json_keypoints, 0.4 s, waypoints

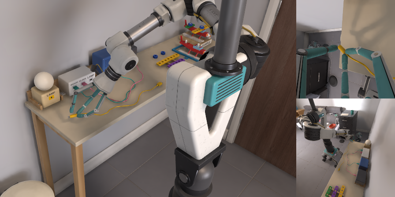R 511 102 69, 27 55 -79, -34 -71 -62, 16, tips 0 -29 200, 7 2 199, -7 2 199. Base. Camera -318 578 831, 56 -59 -58, -68 -73 8
{"arm": {"points": [478.6, 35.7, 164.0, 516.9, 115.1, 80.5, 504.8, 89.5, 58.4], "thumb": [0.0, -28.8, 199.6], "index": [6.8, 1.8, 199.2], "middle": [-7.0, 1.7, 199.3]}, "base": [0.0, 0.0, 0.000]}

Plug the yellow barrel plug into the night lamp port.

{"arm": {"points": [497.4, 54.5, 175.7, 559.6, 113.9, 90.3, 539.7, 94.5, 69.3], "index": [-5.9, 0.3, 194.9], "middle": [6.0, 0.5, 195.1]}, "base": [0.0, -0.1, 0.000]}
